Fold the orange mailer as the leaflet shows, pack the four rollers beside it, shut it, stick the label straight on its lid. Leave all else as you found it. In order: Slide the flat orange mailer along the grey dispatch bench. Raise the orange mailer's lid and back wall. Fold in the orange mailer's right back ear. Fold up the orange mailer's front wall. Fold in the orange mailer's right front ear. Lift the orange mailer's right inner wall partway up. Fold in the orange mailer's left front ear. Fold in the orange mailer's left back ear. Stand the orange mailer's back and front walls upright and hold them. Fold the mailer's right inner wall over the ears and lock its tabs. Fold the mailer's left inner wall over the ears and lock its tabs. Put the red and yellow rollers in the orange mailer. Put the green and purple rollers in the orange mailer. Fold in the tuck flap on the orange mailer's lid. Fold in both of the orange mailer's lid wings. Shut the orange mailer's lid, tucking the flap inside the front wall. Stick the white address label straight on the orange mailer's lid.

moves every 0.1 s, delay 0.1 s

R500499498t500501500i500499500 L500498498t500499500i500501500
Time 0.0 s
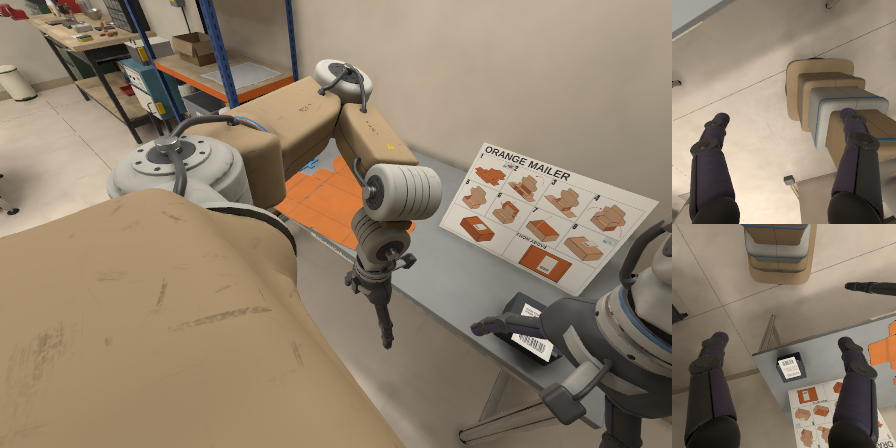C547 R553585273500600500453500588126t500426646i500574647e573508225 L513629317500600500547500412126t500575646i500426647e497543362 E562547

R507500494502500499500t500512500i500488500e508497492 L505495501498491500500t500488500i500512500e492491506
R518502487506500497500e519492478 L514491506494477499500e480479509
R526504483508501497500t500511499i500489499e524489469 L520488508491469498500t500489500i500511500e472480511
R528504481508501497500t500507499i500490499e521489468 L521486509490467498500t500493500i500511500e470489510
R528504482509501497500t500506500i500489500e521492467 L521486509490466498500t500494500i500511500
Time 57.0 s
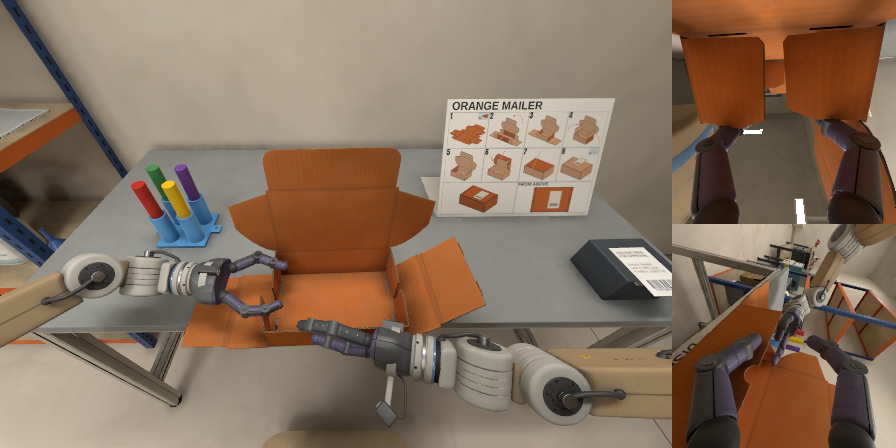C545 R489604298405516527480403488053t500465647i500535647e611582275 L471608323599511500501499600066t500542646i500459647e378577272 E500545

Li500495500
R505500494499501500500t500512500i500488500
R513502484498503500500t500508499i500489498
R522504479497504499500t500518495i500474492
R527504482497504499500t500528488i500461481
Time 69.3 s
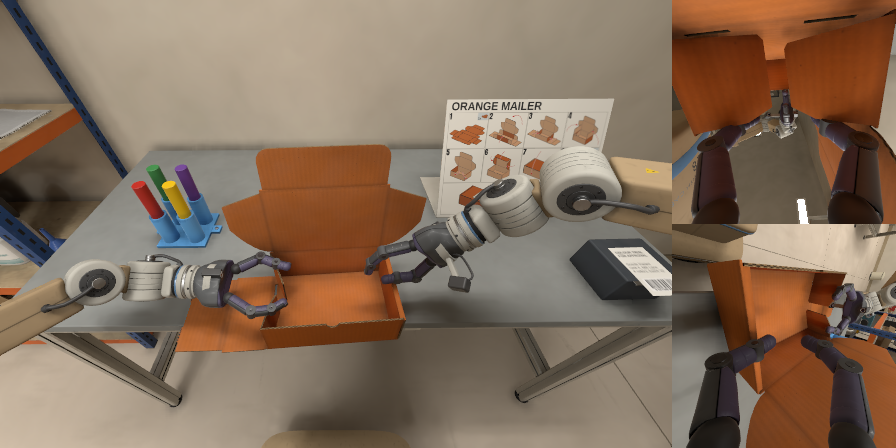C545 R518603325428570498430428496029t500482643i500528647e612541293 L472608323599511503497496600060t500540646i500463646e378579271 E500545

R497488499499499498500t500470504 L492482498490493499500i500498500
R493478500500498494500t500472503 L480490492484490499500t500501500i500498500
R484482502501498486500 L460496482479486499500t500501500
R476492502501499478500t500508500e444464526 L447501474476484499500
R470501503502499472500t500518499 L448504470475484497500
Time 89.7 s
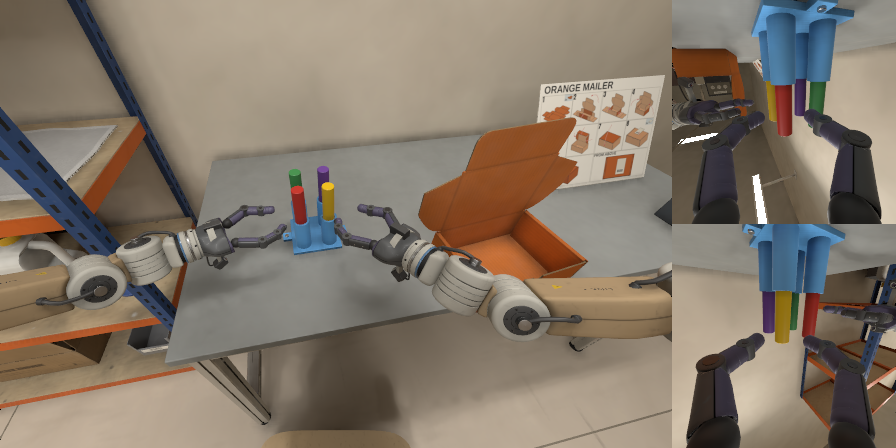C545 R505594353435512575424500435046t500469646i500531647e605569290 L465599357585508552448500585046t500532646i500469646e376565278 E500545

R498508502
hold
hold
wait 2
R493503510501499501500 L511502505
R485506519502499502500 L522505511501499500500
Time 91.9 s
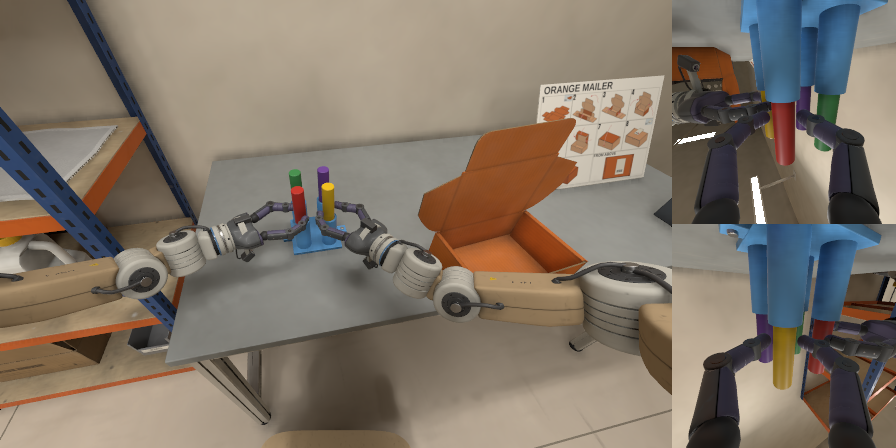C545 R495601366435507576424500435029t500477646i500523647e589575294 L476601363584507553446500584030t500522646i500476646e386569286 E500545

Rt500505500i500495500 Lt500495500i500504500
Rt500502500i500498500 Li500504500
Rt500510496i500484494 Lt500496499i500507498
Rt500520490i500469484 Lt500486493i500524490
Rt500528485i500458475 Lt500475487i500537480
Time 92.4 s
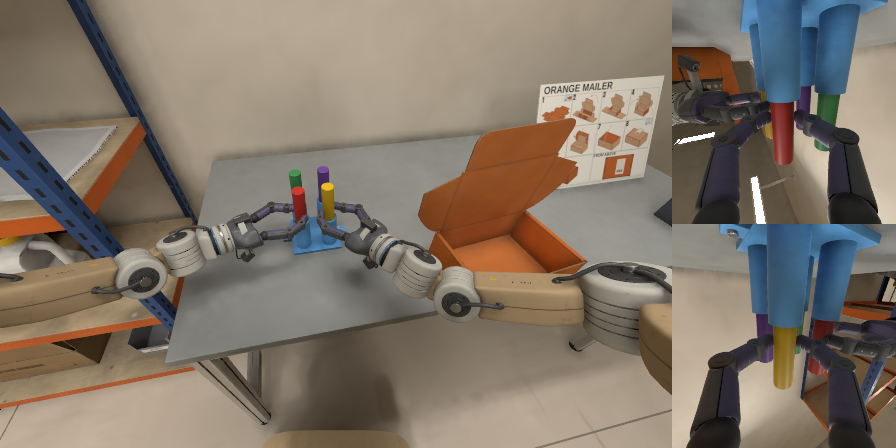C545 R495601366435507576424500435022t500481646i500520646e589575294 L476601363584507553446500584023t500519646i500479646e386569286 E500545

Ri500460476 Lt500472485i500540477
Ri500459476 Li500540477
hold
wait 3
R500497499
R500493499 L500494499
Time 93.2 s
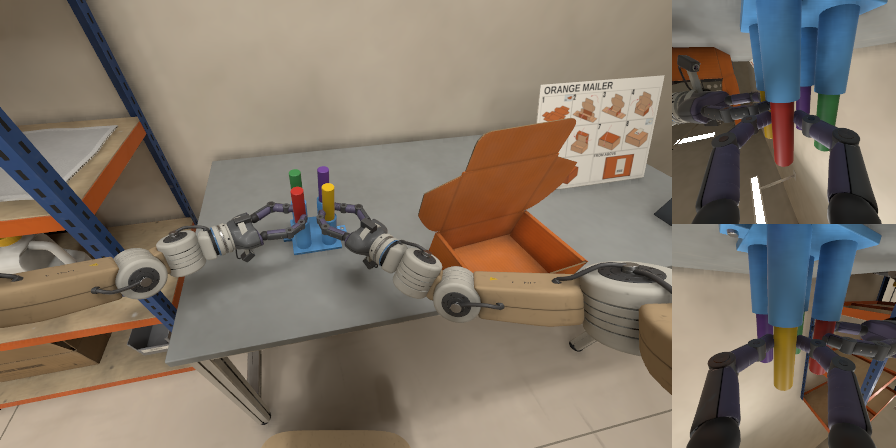C545 R495601366435507576424500435020t500483645i500519646e589575294 L476601363584507553446500584020t500517645i500480646e386569286 E500545

R501487499 L500486499
R501473499 L501472499
R501459499500499500500 L501460499
R500453499 L501453499
R503456496500498500500e513472507 L498454497500501502500e489471502
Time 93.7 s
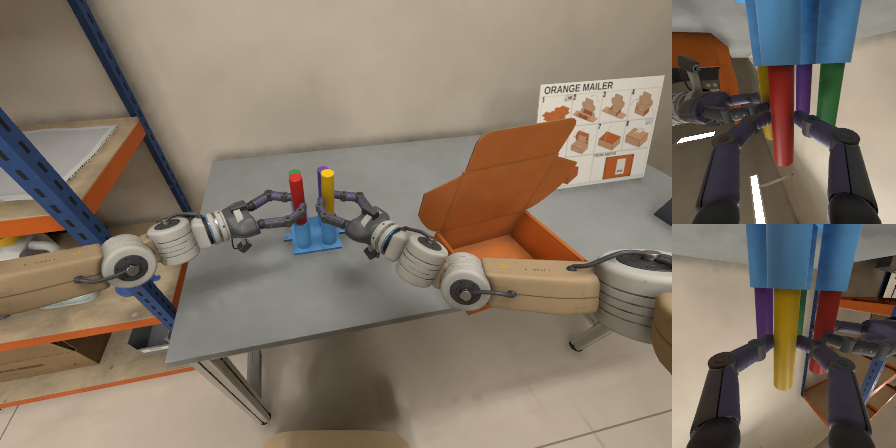C545 R495590366435507575424500435020t500483645i500519646e592570296 L476590364584507554446500584020t500517645i500480646e383564286 E500545

R515465484498490497500 L484460490496504509500
R528477471495482494500 L472469482491506516500
R536485460493485492500 L477479473489507520500
R537491456492491491500 L489490466489507521500
R536493456492494490500 L494496463490507522500
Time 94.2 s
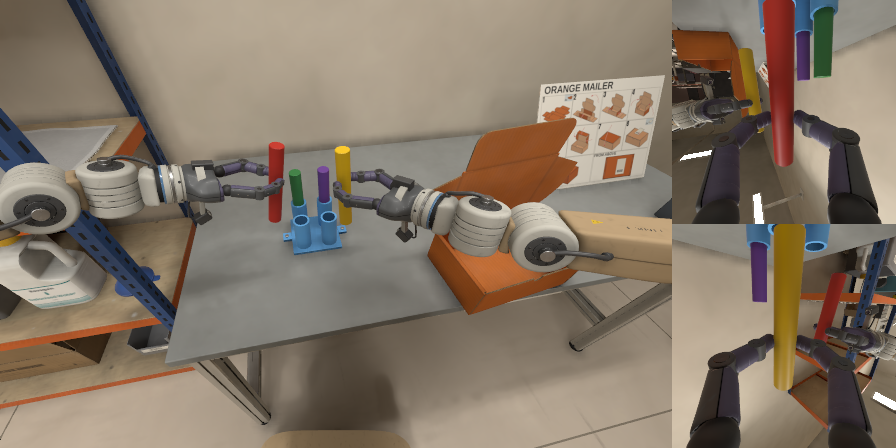C545 R505574355423517562437501422020t500483645i500519646e611552292 L468572356584529546452499588020t500517645i500480646e372542281 E500545

R535493456492495490500e534468470 L495497460490507523500
R531495460492496490500 L495499456490507523500
R526496465492495489500 L495501453490507523500e509466503
R521498471491492485500 L495504450489506523500e513466505
R518499476490489480500 L495506451490506521500e515471506
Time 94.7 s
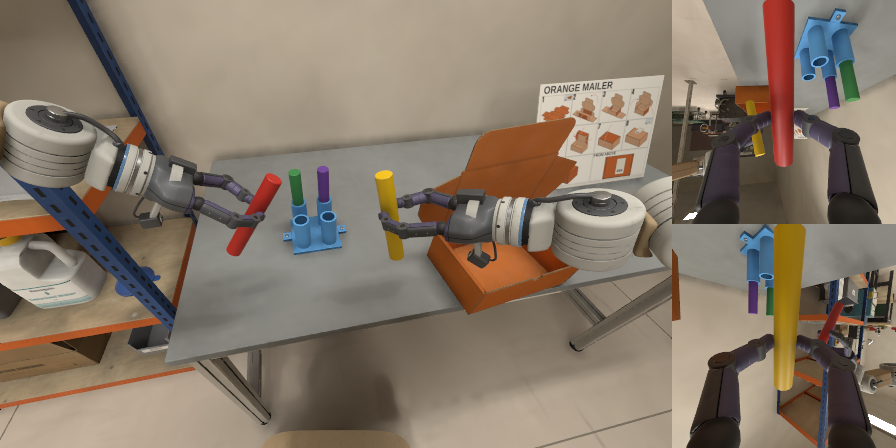C545 R522572333424539552444501417020t500483645i500519646e628537277 L464573334568567528464498593020t500517645i500480646e372525279 E500545

R516500480489488478500 L497504468494504514500
R513502483488488477500 L499501488497502506500
R510504487488488477500
R506504490490489479500
R503502493493493487500
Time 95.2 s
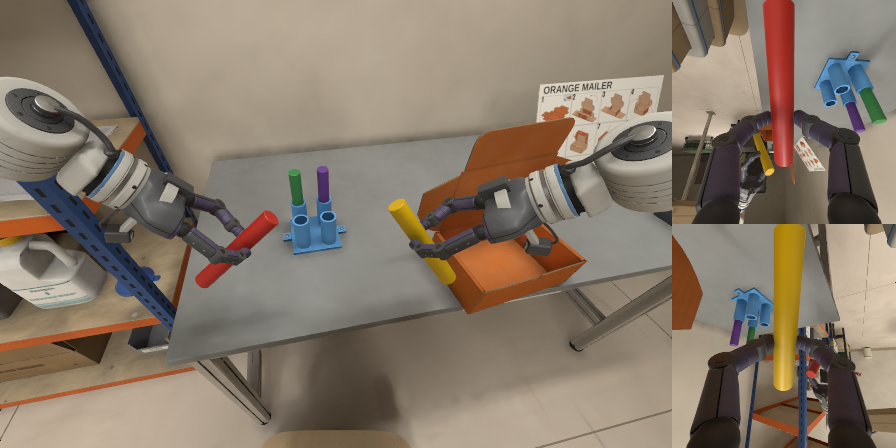C545 R530574322438574526463502407020t500483645i500519646e623521279 L462575320554582518469499595020t500517645i500480646e376517281 E500545

R501500497497497495500
R500499498
hold
hold
B500496502
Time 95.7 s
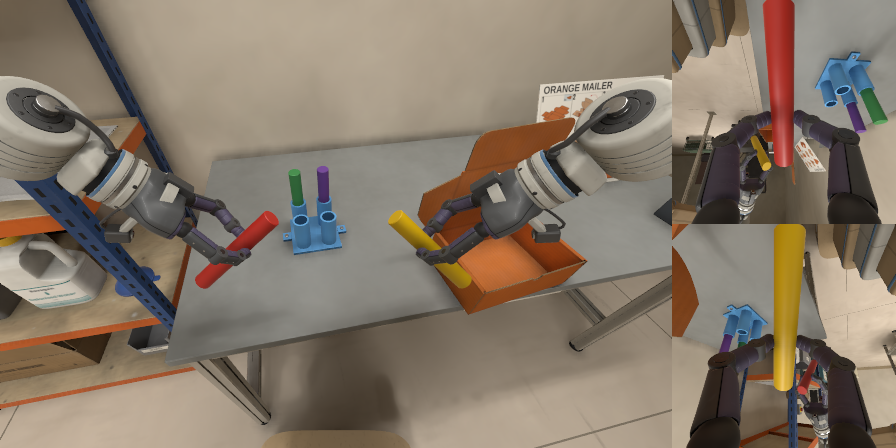C545 R532575321445582518470500405020t500483645i500519646e618516282 L462575320554582518469500595020t500517645i500480646e376517281 E500545

B500489504
B500480506
B500472509
B500464512
B500457514
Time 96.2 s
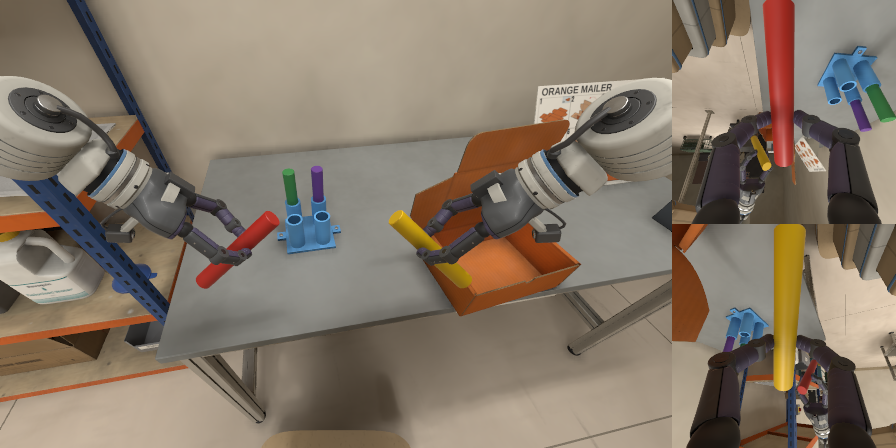C545 R532575321446582518470500405020t500483645i500519646e619516282 L463575320554582518469500595020t500517645i500480646e377517281 E500545

B500451516
B500446518
B500441519
B500435521
B500434521
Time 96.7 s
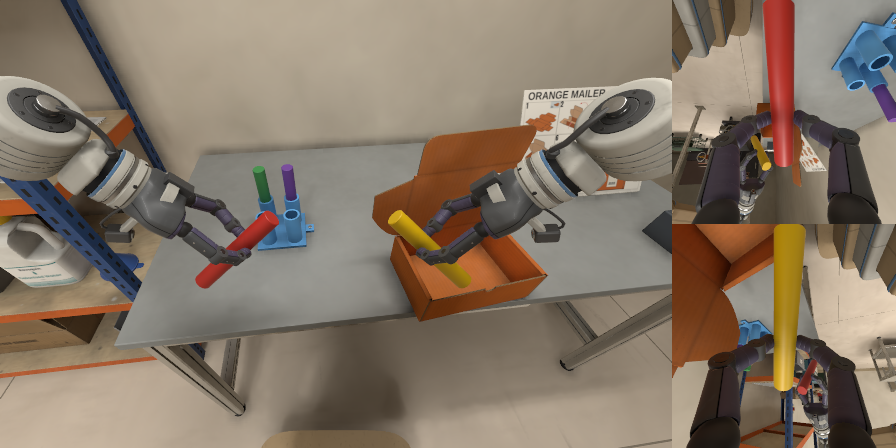C545 R532575321446582518470500405020t500483645i500519646e619516282 L462575320554582518469500595020t500517645i500480646e377517281 E500545

B500431522
B500429523
B501432522
B501432522
Lt500474487i500540476 B500435522
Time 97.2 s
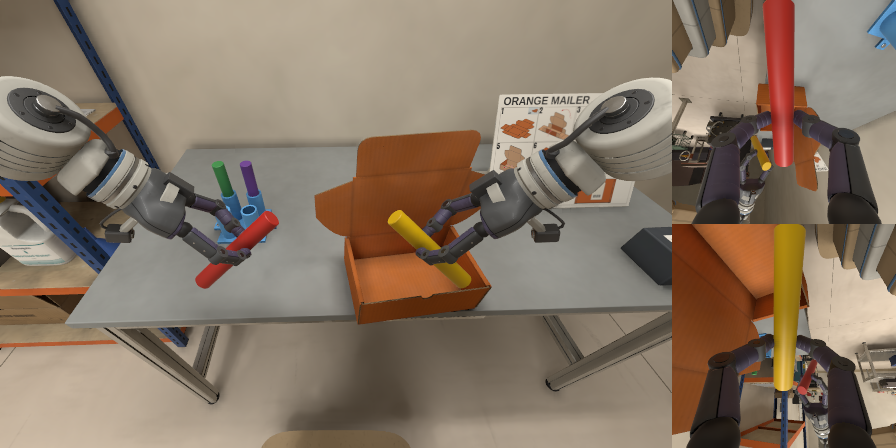C545 R531575321445582518470500405020t500483645i500519646e618516282 L462575320554582518469500595020t500517645i500480646e376517281 E500545

B500439520
B500443518
B500447517
B500453515
B500459514
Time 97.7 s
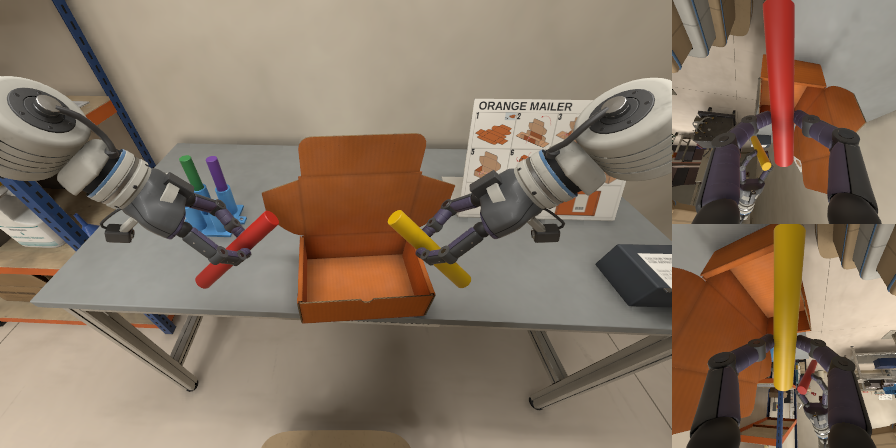C545 R531575321445582518470500405020t500483645i500519646e618516282 L462575320554582518469500595020t500517645i500480646e376517281 E500545

B500467511
B500474508
B500484505
B500491503
hold
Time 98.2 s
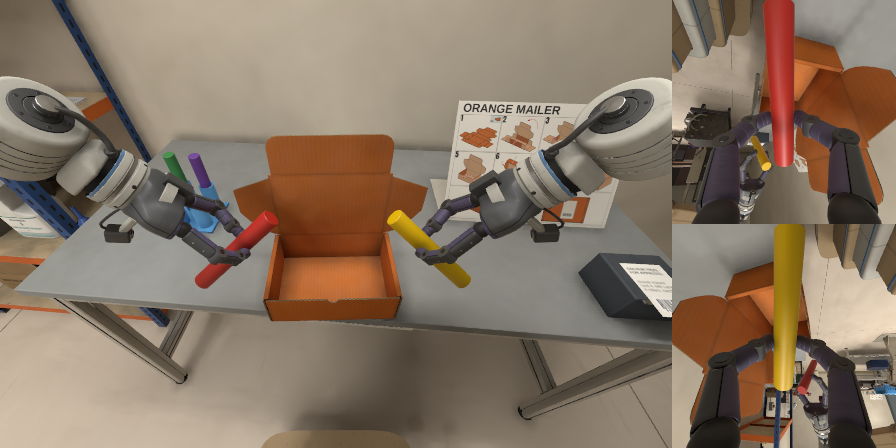C545 R531575321445582518470500405020t500483645i500519646e617516282 L462575320554582518469500595020t500517645i500480646e375517281 E500545

hold
hold
hold
L519512504502507509500
L537526509504514518500
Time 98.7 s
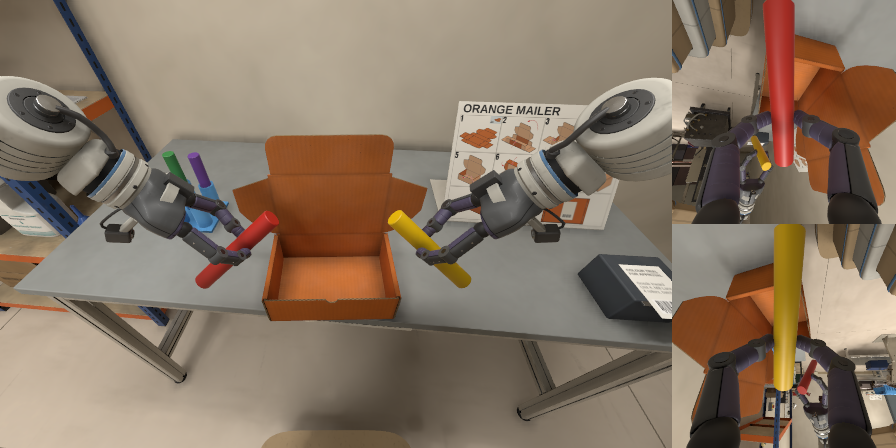C545 R531575321445582518470500405020t500483645i500519646e618516282 L462575320554582518469500595020t500517645i500480646e376517281 E500545

L545531512505516522500
L547531511505515521500
L550530511500511517500
L550529511495506513500
L542531510493502510500
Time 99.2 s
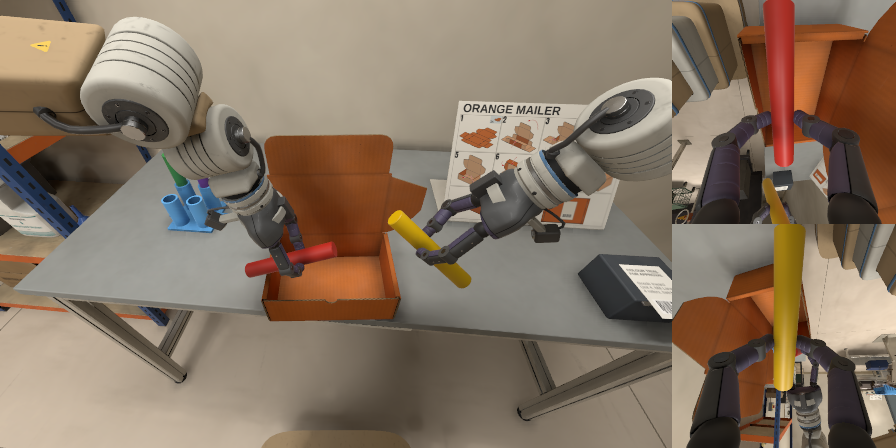C545 R531575320445582518470500405020t500483645i500519646e618516282 L484592326526596510497490599020t500517645i500480646e416512301 E500545

L530533507493500506500
L515539504496499503500
L504542501e517526503
L499536499
L499527498
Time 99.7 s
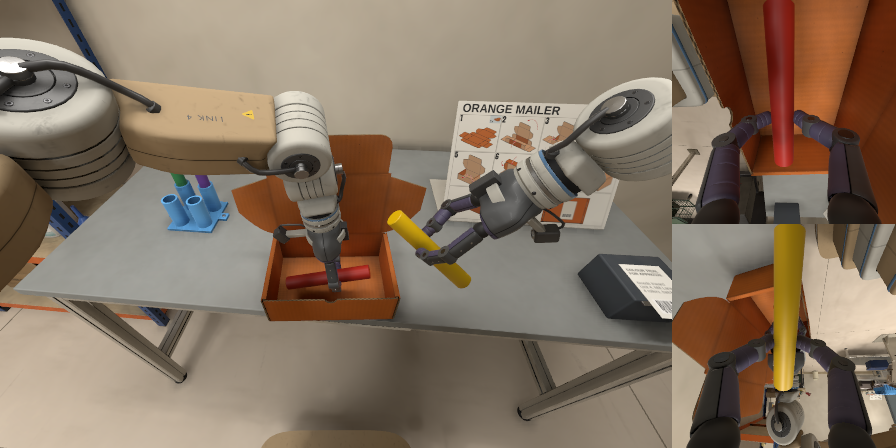C545 R531575320445582518470500405020t500483645i500519646e618516282 L498613330515599499499501600020t500517645i500480646e442524304 E500545

L499519499
L499512499
Rt500526488i500459475 L499506499
hold
hold
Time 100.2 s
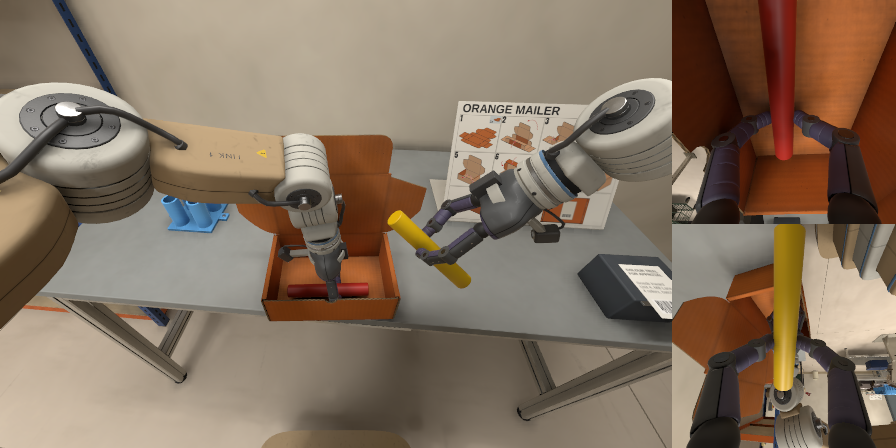C545 R531575320445582518470500405020t500483645i500519646e618516282 L498623330515599500498500600020t500517645i500480646e443531305 E500545

hold
Lt500487495i500523491
Lt500499500i500501500
Lt500502500i500498500
Lt500502500i500498500
hold
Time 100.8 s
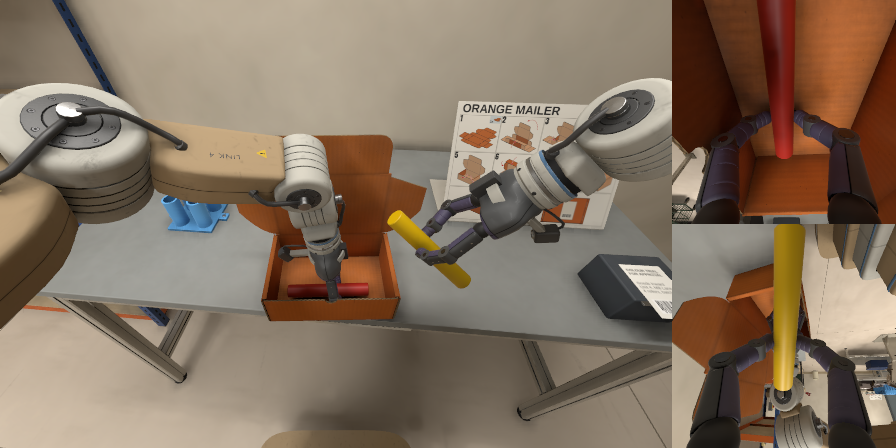C545 R531575320445582518470500405020t500483645i500519646e618516282 L498623330515599500498500600024t500519645i500478646e443531305 E500545

hold
hold
hold
L498488499
L498470499501501500500i500500499
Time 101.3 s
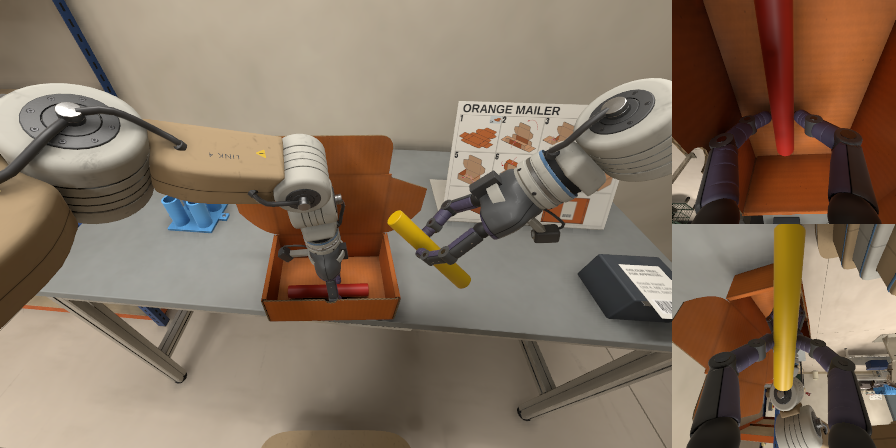C545 R531575320445582518470500405020t500483645i500519646e618516282 L498622330516599500498500600026t500520645i500478646e443531305 E500545

L494456499505501497500t500502500
L489449500511501492500t500503500i500499500
R490504507501497496500 L482450501512497487500t500503501
R474513522503491489500 L476457502508491482500t500503501
R462521531504487483500 L467463500503486478500i500499501e422498487
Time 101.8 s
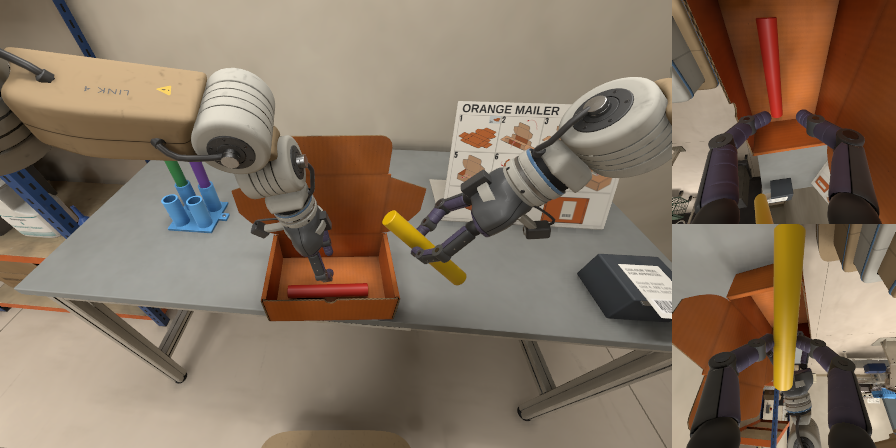C545 R528577323448584516473502404020t500483645i500519646e615516284 L492598331530594516494485599029t500523646i500477646e426517304 E500545

R459524530504487482500 L459469495499483475500
R460524524505488483500 L454474489497482475500
R459525520506489484500 L447480485497481474500
R455526517508493486500 L455482487500482476500
R450528513510498489500 L474481495505483480500
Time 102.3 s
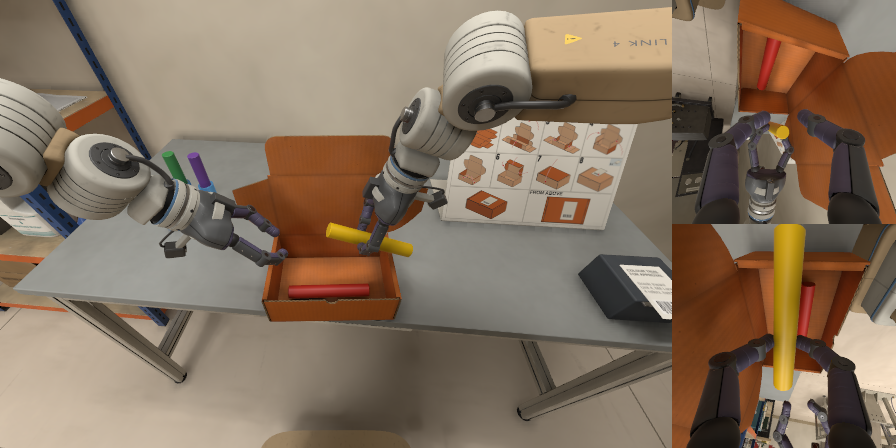C545 R507592338473595514499514401020t500483645i500519646e577512301 L470583327561573532457496590032t500524646i500476647e381524287 E500545

R458532507510501492500 L490480501509483483500
R478536503509501495500 L497480503510483484500
R492539500506501497500e478522501 L498483502508486487500
R499538499 L499491500504493494500
R501532499
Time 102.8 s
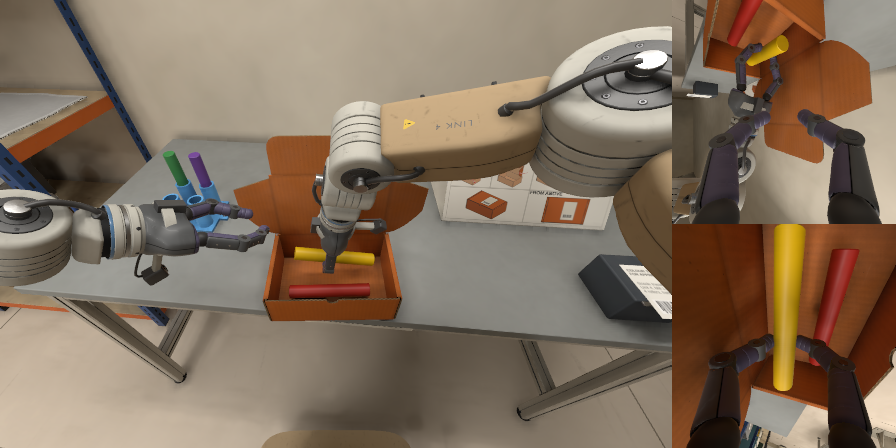C545 R493611341485595526501526403020t500483645i500519646e550521303 L465573329565548559433500574032t500524646i500476647e366534272 E500545

R501525499
R501516498499500501500
R501507497495500500500
R501503493491500500500
R501501488489500501500
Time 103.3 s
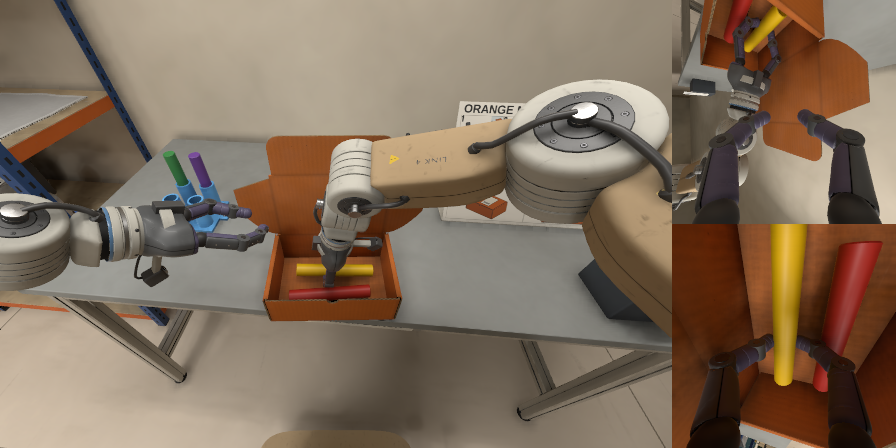C545 R493622341485597521501521402020t500482645i500519646e548530304 L465573329565547559432500574032t500524646i500476647e366534272 E500545

R502500482488500501500
R502499478487500500500
R501499481489500500500
R501499490
hold
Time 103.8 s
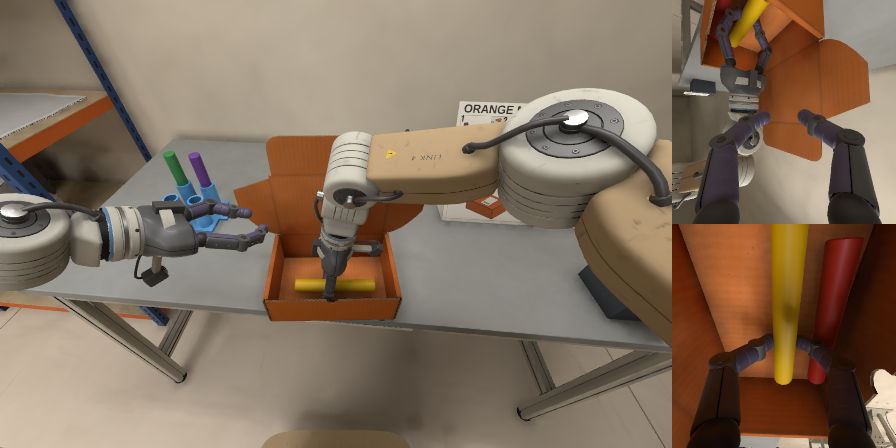C545 R493622332485599501501501400020t500483645i500519646e547531304 L465573329565547559433500574032t500524646i500476647e366534272 E500545

hold
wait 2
R502499499 L502498499
R503500498 L503498499
hold
hold
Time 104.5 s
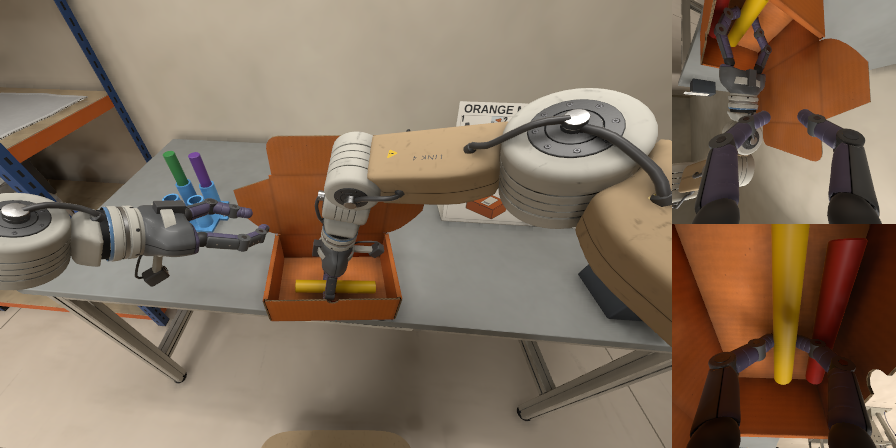C545 R493622331485599501501501400020t500482645i500519646e547531304 L465573329565547559433500574032t500524646i500476647e366534272 E500545

R501499499
hold
Rt500514494i500477490
Rt500499500i500499500
Rt500498500i500502500
Rt500497500i500504500
hold
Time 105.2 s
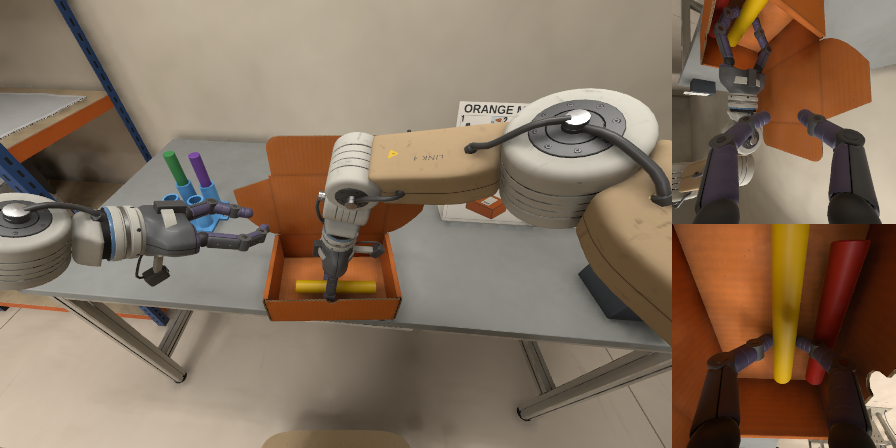C545 R493622331485599500501501400024t500480646i500520646e547531304 L465573329565547559433500574032t500524646i500476647e366534272 E500545

hold
hold
hold
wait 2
R501488498
R502470498501500501500i500501500
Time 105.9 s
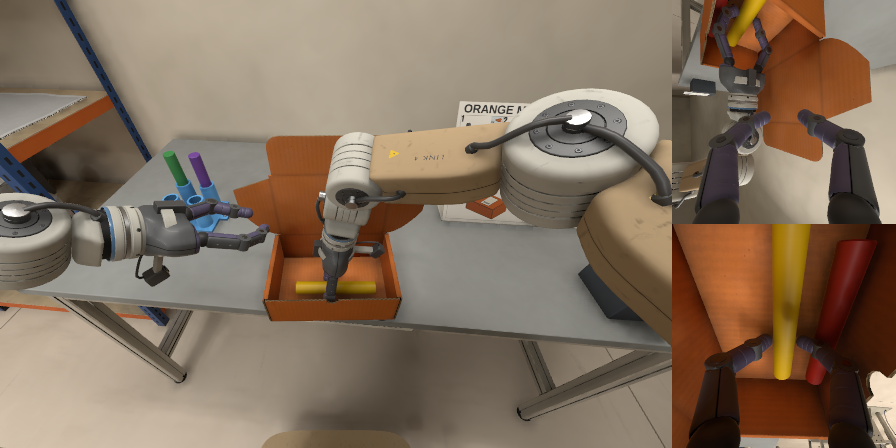C545 R493622331485599500501501400027t500478645i500522646e548531304 L465573329565547559433500574032t500524646i500476647e366534272 E500545

R507456499505500504500t500499500
R512450500511499508500t500498500
R518451499512503513500e557472499
R524457498507509519500i500501501
R531464496501514522500t500499501
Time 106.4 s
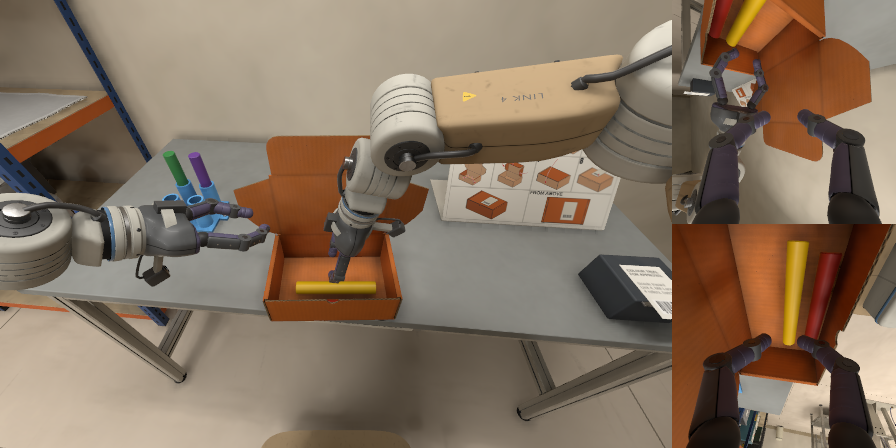C545 R498600332473595514499515401030t500477645i500523646e566517304 L465573329565547559433500574032t500524646i500476647e366534272 E500545

R540469494498517524500
R547475490497518525500
R555480487496519526500
R549483489499518524500
R532482496505517520500
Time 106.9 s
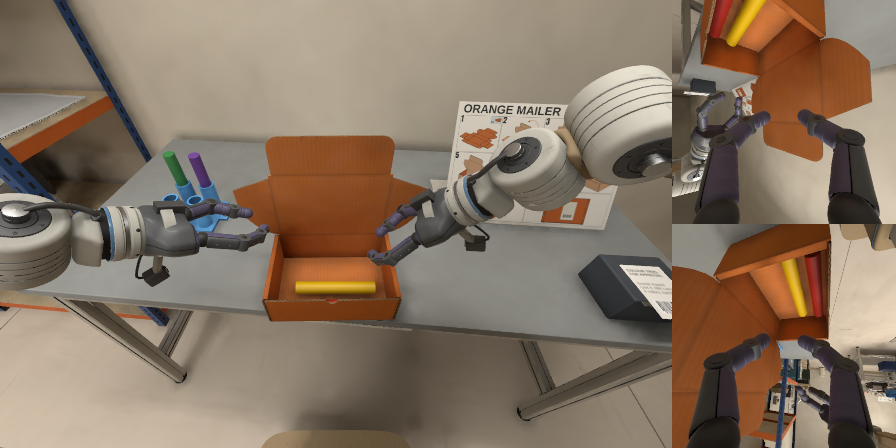C545 R519584328441575529462505408032t500476646i500524647e612524290 L465573329565547559433500574032t500524646i500476647e366534272 E500545

R521480501509518517500
R517480502510518516500
R512484501508514513500
R506492500
R501498500501502502500
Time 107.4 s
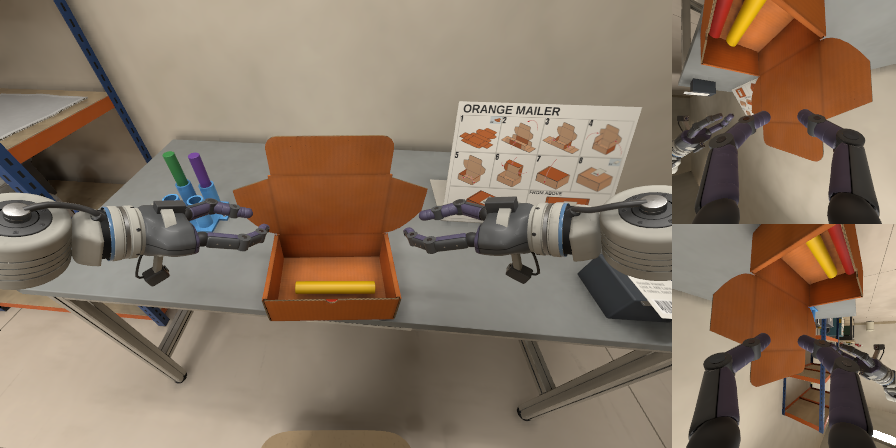C545 R531574329434549557435501424032t500476646i500524647e631535272 L465573329565547559433500574032t500524646i500476647e365534272 E500545

hold
hold
B500501500
B500507498
B500515496
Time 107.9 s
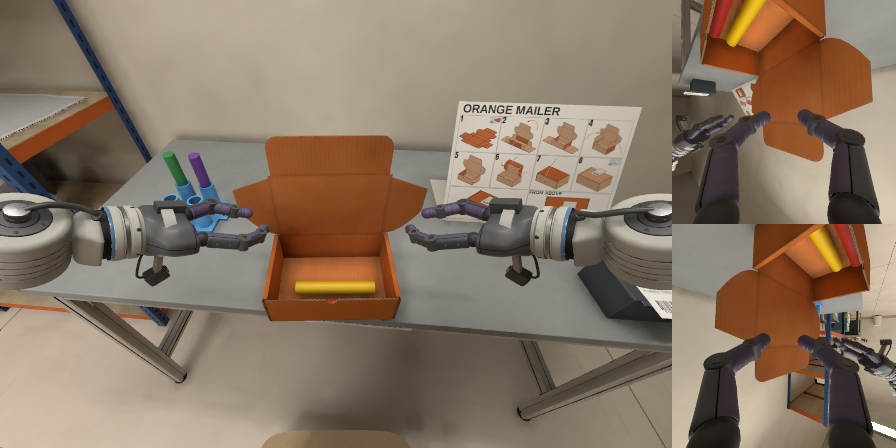C545 R532573329434547559433500426032t500476646i500524647e631535271 L465573329565547559433500574032t500524646i500476647e365534272 E500545

B501522494
B501530491
B501537489
B502544487
R499498499 B502550486
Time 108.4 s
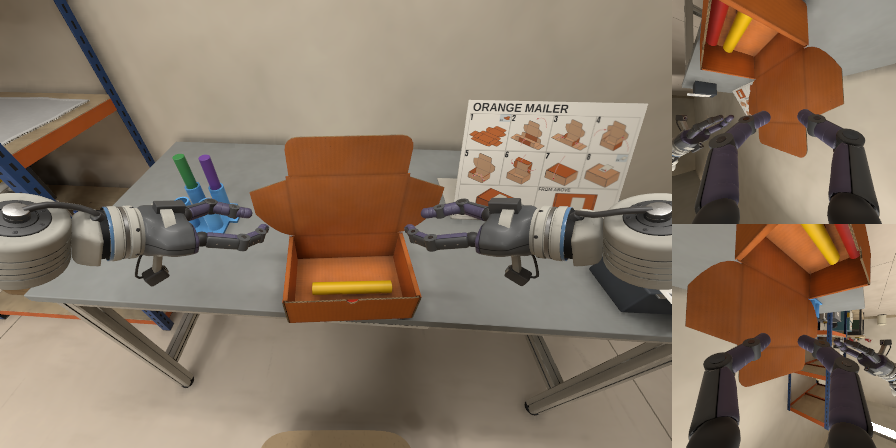C545 R531573329434547559433500425032t500476646i500524647e630535271 L465573329565548559432500574032t500524646i500476647e365534272 E500545

B502555485
B502560483
B503564482
B503566481
B503569480
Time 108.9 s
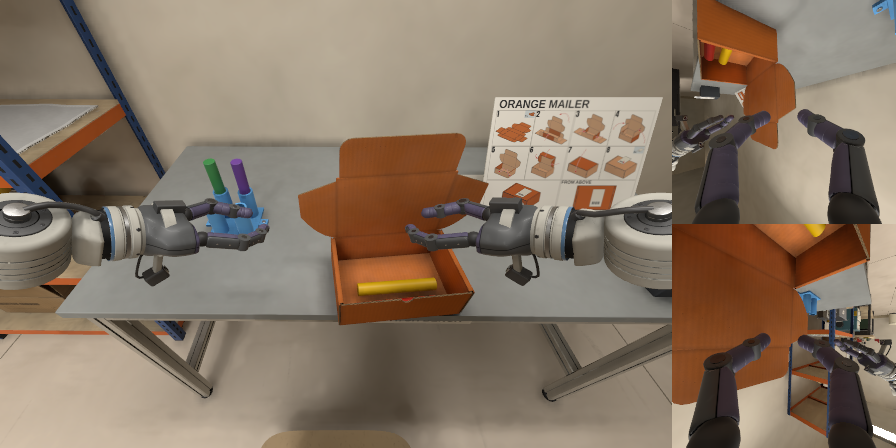C545 R532573330434547559433500425032t500476646i500524647e631535271 L465573329565547559433500574032t500524646i500476647e365534272 E500545

B503570480
B503570481
B502568481
B502567481
B503564482
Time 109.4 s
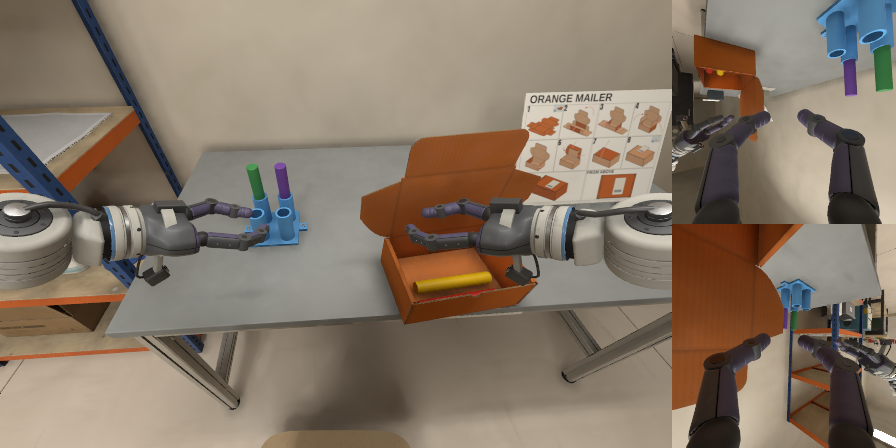C545 R532573329434547559433500426032t500476646i500524647e631535271 L465573329565547559433500574032t500524646i500476647e366534272 E500545

B503561482
B502557484
B502552485
B502547486
B501541488
